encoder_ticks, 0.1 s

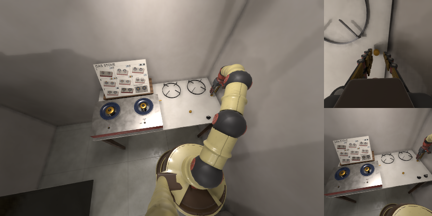R joints 23 54 22 52 -5 49 -35, 739 -325 60, 2 -8 -100, 25 -96 8, 37. Torso joints 243. Base. Camera 46 189 957, 48 1 -88, 3 -100 0
2314,2660,2295,2643,1992,2608,1651,37,243,0,0,2048

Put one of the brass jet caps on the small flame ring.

2315,2666,2296,2642,1996,2603,1648,37,243,0,0,2048
